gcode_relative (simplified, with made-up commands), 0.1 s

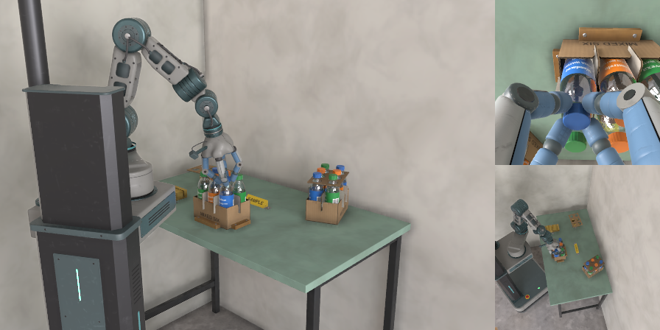R 331 -199 164, 23 -14 -96, 94 29 18, 22, tips 0 -21 157, 20 0 157, 0 20 157, -22 0 157. Base. Camera -1210 -688 696, 92 25 -29, 26 -97 -1

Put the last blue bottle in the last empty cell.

G91 G1 X-0.2 Y0.3 Z-0.8 A0.0 B0.0 C0.0 S7.4
